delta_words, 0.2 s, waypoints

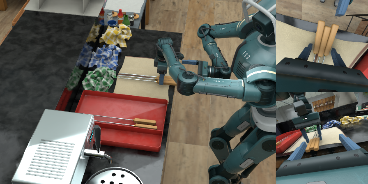R 245 1307 1622, -99 -1 15, 15 0 99, 110. L 137 1337 1586, -1 100 0, -16 0 -99, 63. Base. Camera 1359, 1 67 74, 100 -1 0

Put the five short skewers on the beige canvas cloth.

R right 0 L up 20 near 1 tipaway 0 B500500500
